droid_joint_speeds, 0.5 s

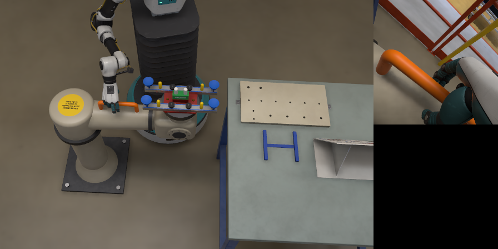R joints -18 25 124 9 -66 24, 359 -324 790, 1 -1 -100, 99 -15 1, 44, tips 15 18 124, 23 76 125, 7 76 126, -10 40 65, -22 39 59. Torso joints 343. Base. Camera 1437 -247 2524, -46 12 -88, 22 98 2

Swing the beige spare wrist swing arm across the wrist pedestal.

[0.00, 0.00, 0.00, 0.00, 0.00, 0.00, 0.74, 0.000, 0.016, 0.000, 0.000, -0.019, 0.000, -0.002, -0.024, 0.000, 0.000, 0.000, 0.000, 0.000, 0.000, 0.000, 0.000, 0.000, 0.000, 0.000]
